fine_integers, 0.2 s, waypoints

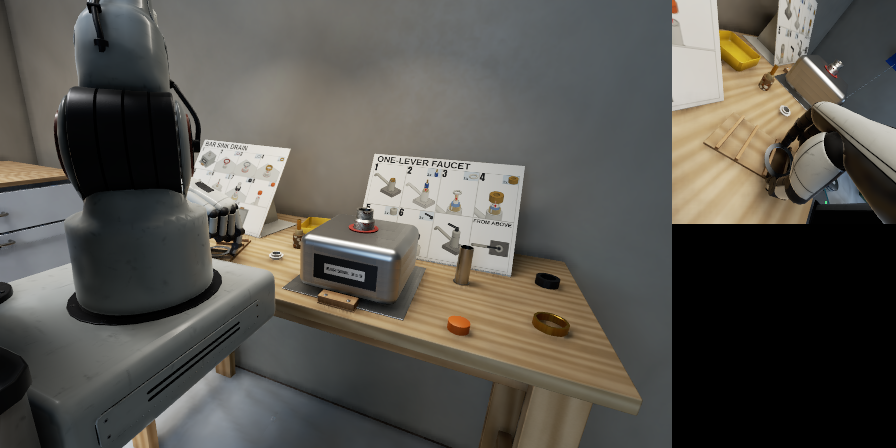R 450 257 846, 0 -3 -100, 28 -96 3, 41, tips 21 21 177, 22 105 178, 9 62 95, -14 57 85, -30 57 77. Base. Camera -200 -336 1181, 88 36 -29, 39 -92 5
45020,25709,84573,30814,4388,-74,4097,2146,2104,17673,2159,10495,17788,921,6167,9535,-1370,5720,8547,-2984,5702,7677,0,0,0

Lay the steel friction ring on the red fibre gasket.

44957,25740,84562,30812,4400,-61,2639,2165,2720,17597,2236,9872,17718,921,6267,9235,-1470,5820,8247,-2984,5802,7477,-4,-10,1
